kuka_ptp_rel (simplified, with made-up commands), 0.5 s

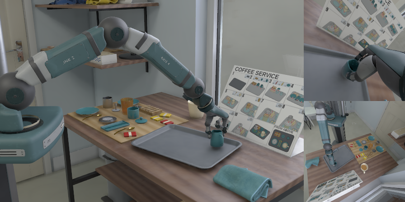R joints -25 58 75 11 5, 694 312 57, -3 5 -100, 94 35 -1, 26, tips 15 19 124, 15 74 125, 6 45 63. Torso joints 623. Base. Camera 508 -963 586, -5 96 -29, 100 4 -2

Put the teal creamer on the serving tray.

PTP_REL {A1 -0.52, A2 0.89, A3 -0.68, A4 -0.31, A5 -10.05}
GRIP(10.2)
